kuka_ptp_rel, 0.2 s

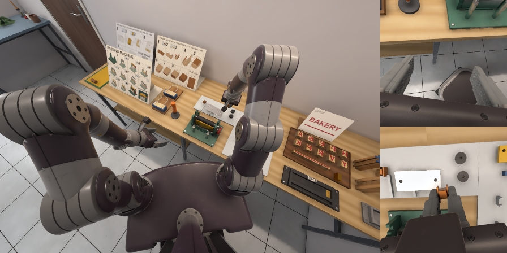R joints 15 29 7 112 -21 15 36, 483 -319 131, 28 -17 -95, -51 -86 0, 17. L joints 10 -7 45 132 104 35 16, 326 110 131, 36 -50 -79, -80 -60 1, 94. Torso joints 693. Base. Camera 9 -10 744, 50 -7 -86, -15 -99 0

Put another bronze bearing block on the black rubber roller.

R: PTP_REL {A1 -3.91, A2 -8.65, A3 2.66, A4 6.45, A5 -7.48, A6 1.08, A7 13.34}
R: GRIP(0.4)
L: PTP_REL {A1 0.02, A2 0.06, A3 -0.02, A4 -0.04, A5 -0.04, A6 0.00, A7 0.03}
